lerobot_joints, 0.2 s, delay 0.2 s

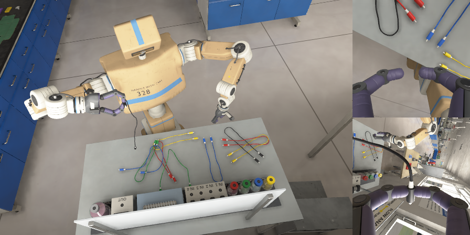R joints 139 57 -89 92 -43 59 98, 359 -173 671, 14 92 -36, -5 37 93, 6, tips 0 -12 128, 0 11 129. L joints 113 39 -127 111 -64 16 -98, 337 293 172, -13 -3 -99, 24 -97 0, 21, tips 0 19 130, 0 -19 131. Torso joints 570. Base. Camera 929 -175 1312, -53 18 -83, 44 89 -9
{"right_j1.pos": 138.9, "right_j2.pos": 57.3, "right_j3.pos": -88.9, "right_j4.pos": 92.3, "right_j5.pos": -42.7, "right_j6.pos": 58.9, "right_j7.pos": 98.4, "right_grip.pos": 5, "right_thumb_x.pos": 0.0, "right_thumb_y.pos": -11.9, "right_thumb_z.pos": 128.3, "right_index_x.pos": 0.0, "right_index_y.pos": 10.5, "right_index_z.pos": 129.2, "left_j1.pos": 112.9, "left_j2.pos": 39.0, "left_j3.pos": -126.7, "left_j4.pos": 110.9, "left_j5.pos": -64.3, "left_j6.pos": 16.0, "left_j7.pos": -98.1, "left_grip.pos": 17, "left_thumb_x.pos": 0.0, "left_thumb_y.pos": 19.4, "left_thumb_z.pos": 130.2, "left_index_x.pos": 0.0, "left_index_y.pos": -18.6, "left_index_z.pos": 130.6, "t1.pos": 570.4, "forward.pos": 0.0, "left.pos": 0.0, "turn_left.pos": 0.0}

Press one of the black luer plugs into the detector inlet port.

{"right_j1.pos": 138.9, "right_j2.pos": 57.3, "right_j3.pos": -88.9, "right_j4.pos": 92.3, "right_j5.pos": -42.7, "right_j6.pos": 58.9, "right_j7.pos": 98.4, "right_grip.pos": 0, "right_thumb_x.pos": 0.0, "right_thumb_y.pos": 5.3, "right_thumb_z.pos": 117.1, "right_index_x.pos": 0.0, "right_index_y.pos": -17.5, "right_index_z.pos": 106.2, "left_j1.pos": 112.9, "left_j2.pos": 39.0, "left_j3.pos": -126.7, "left_j4.pos": 110.9, "left_j5.pos": -64.3, "left_j6.pos": 16.0, "left_j7.pos": -98.1, "left_grip.pos": 17, "left_thumb_x.pos": 0.0, "left_thumb_y.pos": 19.6, "left_thumb_z.pos": 130.3, "left_index_x.pos": 0.0, "left_index_y.pos": -18.9, "left_index_z.pos": 130.8, "t1.pos": 570.4, "forward.pos": -0.1, "left.pos": -0.1, "turn_left.pos": 0.0}
